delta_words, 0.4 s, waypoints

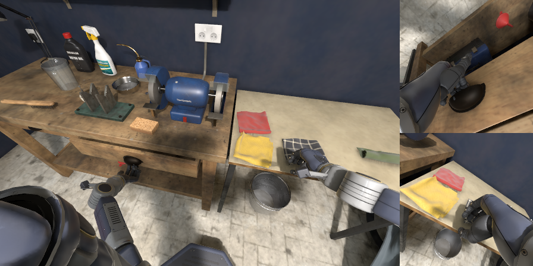R 343 518 301, -9 97 24, 20 -22 95, 24, tips 15 27 125, 21 66 126, 4 67 125, -13 66 121, -27 69 109. L -328 661 411, 12 0 99, 0 -100 0, 0, tips 64 -96 80, 19 -33 103, 6 -36 102, -9 -34 99, -22 -29 72. Base. Head 12 48. Camera 1407, 0 74 67, 100 0 0

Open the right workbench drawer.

R right 0 open 1t500500499i500501500m500501500l500500500 L left 6 down 2 near 34 tipaway 0t500500500i500502495m500501497r501503495l500500500 B500500500 E500500
